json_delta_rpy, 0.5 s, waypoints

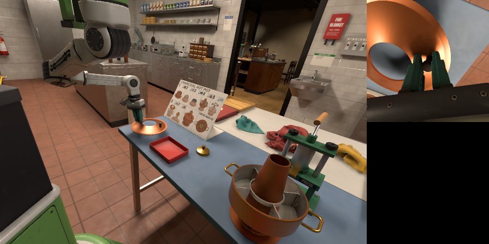R 623 60 74, -1 -17 -99, 7 98 -17, 17. Base. Camera -207 -392 525, 88 19 -44, 24 -97 8

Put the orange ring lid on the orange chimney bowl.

{"arm": {"position": {"x": -62.5, "y": -160.1, "z": 103.8}, "rotation": {"roll": -0.7, "pitch": 0.1, "yaw": -8.6}, "grip": 0.00}, "base": {"forward": 0.0, "left": -0.1, "turn_left": 0.0}}
